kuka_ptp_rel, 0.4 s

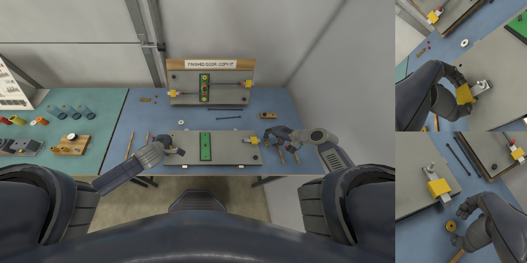R joints 99 54 -101 87 80 -51 -46, 411 -390 44, 0 0 -100, 87 50 0, 37, tips 15 21 124, 24 73 126, 7 73 125, -10 40 66, -22 39 59. L joints 86 38 -132 121 -4 -72 59, 358 147 64, -1 0 -100, -100 -2 1, 35, tips 15 -20 124, 24 -70 125, 7 -71 125, -10 -42 56, -22 -41 51. Torso joints 698. Base. Head 0 60. Camera 99 -1 692, 50 0 -87, 0 -100 0

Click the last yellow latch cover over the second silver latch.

L: PTP_REL {A1 0.29, A2 0.19, A3 -0.90, A4 -1.03, A5 -0.55, A6 1.25, A7 0.72}
L: GRIP(20.3)
